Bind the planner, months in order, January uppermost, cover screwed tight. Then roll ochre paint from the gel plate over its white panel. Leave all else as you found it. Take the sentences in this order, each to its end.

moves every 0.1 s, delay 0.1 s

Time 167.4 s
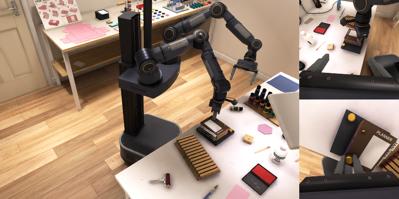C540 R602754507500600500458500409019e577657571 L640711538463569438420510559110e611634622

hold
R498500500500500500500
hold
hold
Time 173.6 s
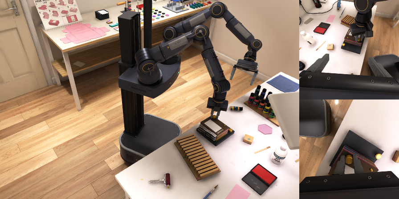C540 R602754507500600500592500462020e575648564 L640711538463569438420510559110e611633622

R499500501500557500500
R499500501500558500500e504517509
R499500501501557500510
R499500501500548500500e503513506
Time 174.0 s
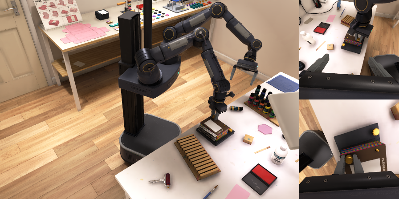C540 R602754507500600500533500406020e576653569 L640711538463569438420510559110e611633622

R499500501500536500500
R499500501500520500500
R499499499500508500500
hold
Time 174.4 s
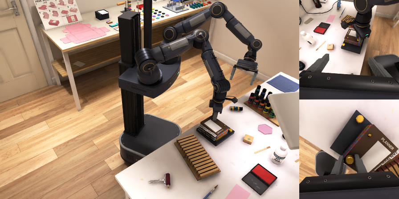C540 R602754508500600500481500402030e577657571 L640711539463569438420510559110e611633622

hold
hold
hold
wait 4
R499499500500487500500
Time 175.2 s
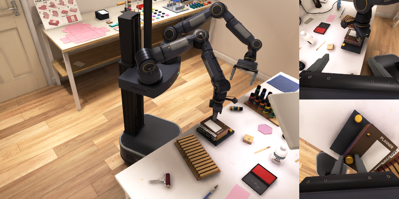C540 R602754507500600500480500402030e577657571 L640711538463569438420510559110e611633622

R499499500500473500500e500497495
R499499499500458500500
R499500499500448500500e499491491
R499499500501442500500e499490490
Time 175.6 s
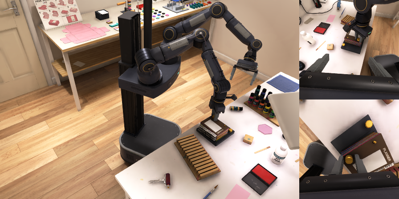C540 R602754507500600500522500403030e576655569 L640711538463569438420510559110e611634622

R499499500500440500500
R499500500500441500500e498488488
R499500500500442500500
R499499500501441500500e497488486
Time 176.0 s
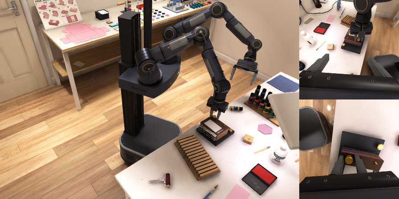C540 R602754507500600500587500450030e575650565 L640711538463569438420510559110e611633622

R499499500501441500500
R499499500500441500500
R499499501500441499500e495487485
R499499501500441500500
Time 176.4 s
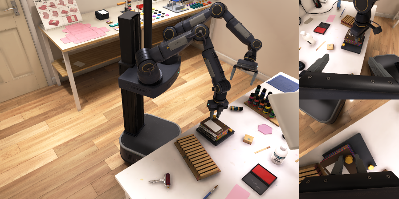C540 R602754507500600500595500531030e574644559 L640711538463569438420510559110e611633622

R499500500500441500500
R499499500500441500500e495489480
R498499500500442500500
R499499500500443500500
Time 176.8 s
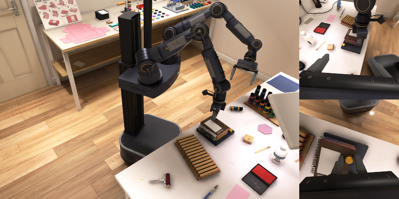C540 R602754507500600500541500591030e571638552 L640711538463569438420510559110e611633622

R499499500500441500500e493492478
R499499500500442500500
R499499501500442500500
R499499500500441500500e493495478
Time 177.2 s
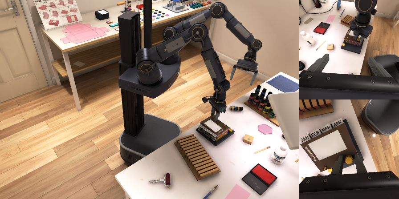C540 R602754507500600500460500592030e568634543 L640711538463569438420510559110e611634622

R499500500500441500500
R499500500500441500500
R499499500500444500469e493497479
R499499500501453500500
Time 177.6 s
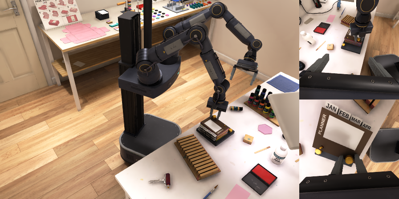C540 R602754507500600500405500532030e564632534 L640711538463569438420510559110e611634622

R500499501500464500500
R499499500500480500500
hold
hold
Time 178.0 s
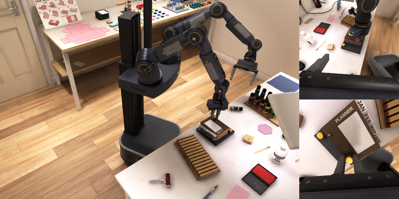C540 R602754507500600500401500489020e562631528 L640711538463569438420510559110e611633622

R500499501500500499500
hold
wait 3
R499499500500513500500
R499499500500527500500e506503512
